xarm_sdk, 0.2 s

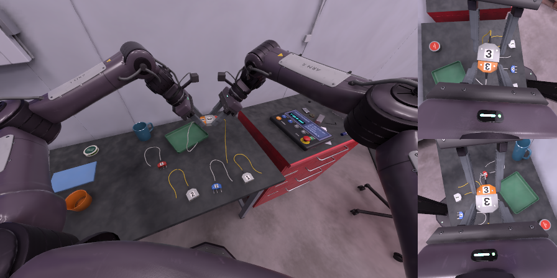R 573 91 276, -22 59 -78, 93 36 1, 49. L 555 139 276, 21 -53 -82, -92 -38 1, 44. Camera 135 18 639, 66 14 -74, 21 -98 0
right.set_servo_cartesian([573.3, 91.3, 276.2, 179.1, -38.8, 111.9])
right.set_gripper_position(380)
left.set_servo_cartesian([554.6, 139.5, 276.5, 179.5, -34.9, -67.2])
left.set_gripper_position(338)

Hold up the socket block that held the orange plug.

right.set_servo_cartesian([574.8, 88.3, 275.7, 179.0, -38.6, 111.9])
right.set_gripper_position(306)
left.set_servo_cartesian([550.1, 152.3, 276.7, 179.2, -34.8, -67.2])
left.set_gripper_position(264)
